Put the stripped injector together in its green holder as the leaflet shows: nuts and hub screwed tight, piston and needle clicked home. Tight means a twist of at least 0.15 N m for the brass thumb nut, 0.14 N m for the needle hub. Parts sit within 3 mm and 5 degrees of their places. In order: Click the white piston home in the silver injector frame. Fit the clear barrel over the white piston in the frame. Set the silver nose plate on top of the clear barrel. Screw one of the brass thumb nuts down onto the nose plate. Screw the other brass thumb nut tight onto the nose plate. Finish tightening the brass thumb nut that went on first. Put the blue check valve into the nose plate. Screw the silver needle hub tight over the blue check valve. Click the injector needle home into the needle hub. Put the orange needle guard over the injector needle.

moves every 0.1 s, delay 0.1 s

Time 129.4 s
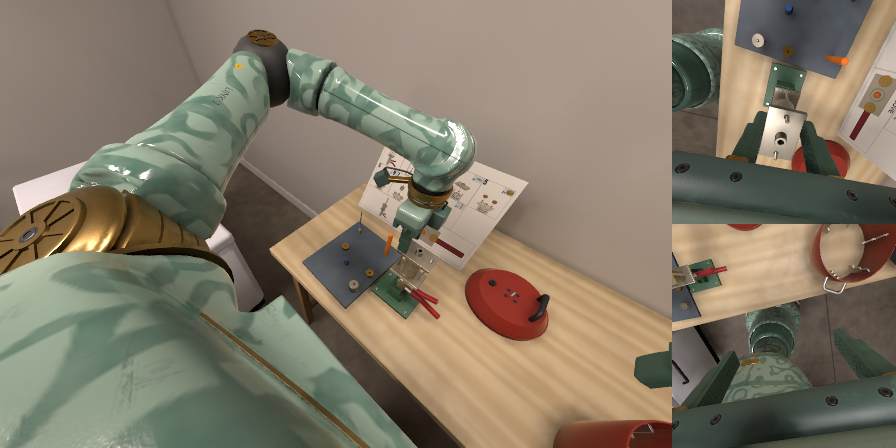C548 R570550244500600500570500428110e606493181 L535598325500600500568500573040e467525347

L474527520
L484543512500498500500
L493555505
L498559501
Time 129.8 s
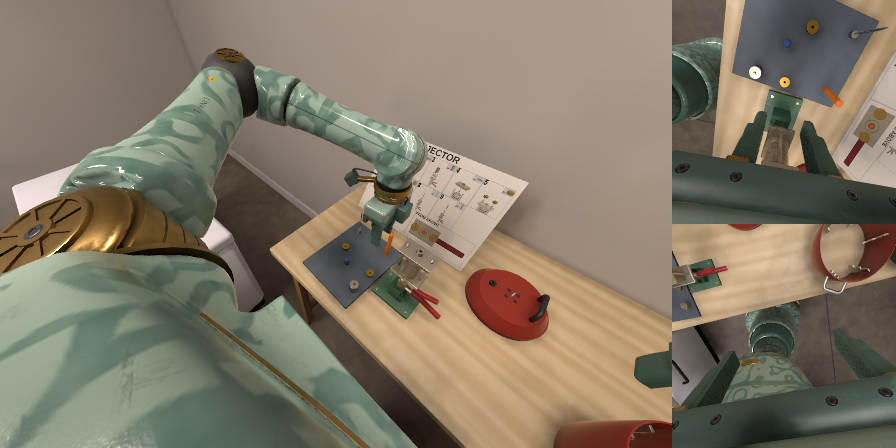C548 R570550244500600500570500428110e606493181 L525611333501600500566500575040e459535349

L500559499
L501555499e513528498
L501542499
L501528499
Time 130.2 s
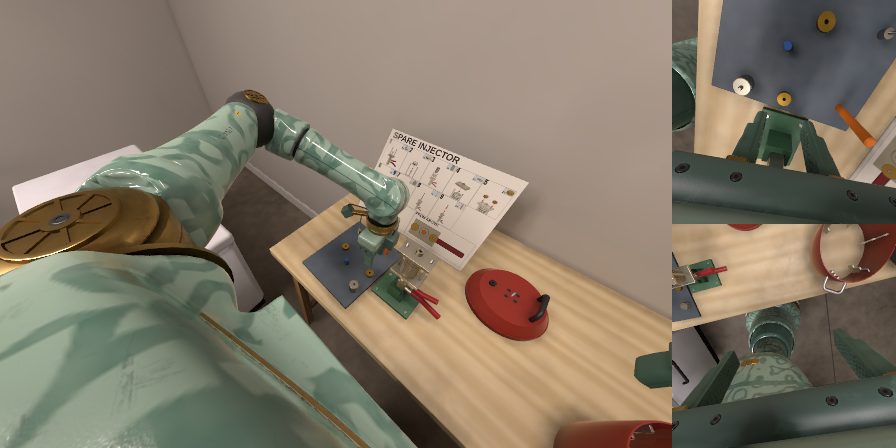C548 R570550244500600500570500428110e606492181 L525635333500600500566500575040e464547348

L500513499
L500504499
hold
hold
